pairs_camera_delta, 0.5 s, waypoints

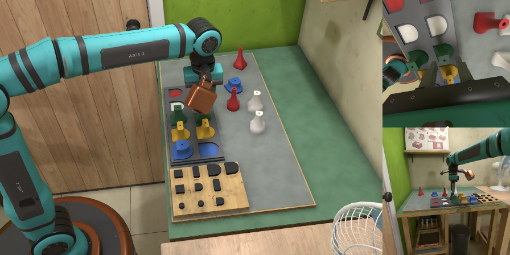R 39 -84 1103, 4 70 71, 99 -11 5, 41. Base. Camera 823, -4 -70 -71

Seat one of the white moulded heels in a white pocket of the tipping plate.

position x=+104 y=-2 z=-41 rotation rx=+0.4 ry=+7.0 rz=+7.5 | base forward=+0 left=+0 turn_left=+0.0
